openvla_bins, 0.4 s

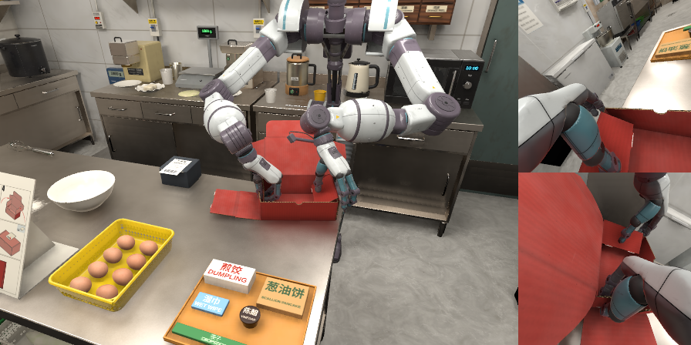R 23 80 1172, -9 77 64, 93 29 -22, 0, tips 15 44 154, 31 56 150, 6 67 151. L 236 75 1062, 3 88 47, -58 -36 73, 100, tips 21 4 153, 30 -116 155, 6 -117 154. Base. Camera 1464, -2 -87 -49

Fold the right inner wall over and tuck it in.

128 128 128 128 128 128 1 128 128 128 128 128 128 128 128 128 128 121 141 127 123 125 209 128 126 128 128 128 128 128 129 128 128 128 128
